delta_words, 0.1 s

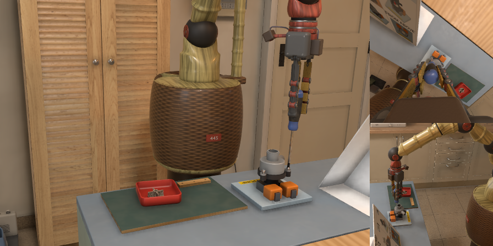R 274 207 963, 0 100 1, -51 1 -86, 31. Base. Camera 445, 0 26 97, 100 -2 0

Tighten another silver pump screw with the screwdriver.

R left 1 down 4 tipnear 1 cw 29 close 10 B500500500
